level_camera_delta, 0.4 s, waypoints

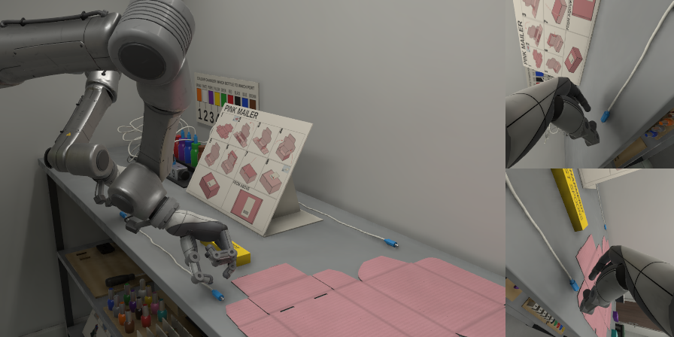R -71 471 873, 36 77 -52, 83 0 56, 11, tips 17 32 122, 18 70 124, 7 47 80, -11 43 72. L -357 471 1303, -35 76 54, -84 1 -55, 11, tips 16 -31 123, 18 -70 124, 7 -47 80, -11 -43 72. Base. Camera 1361, 0 28 96, 100 1 0

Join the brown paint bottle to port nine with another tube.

R498538499466498478499t500500500i500500500m500500500r500500499 L497539503531500522499t500500500i500500500m500500499r500500500 B500500500
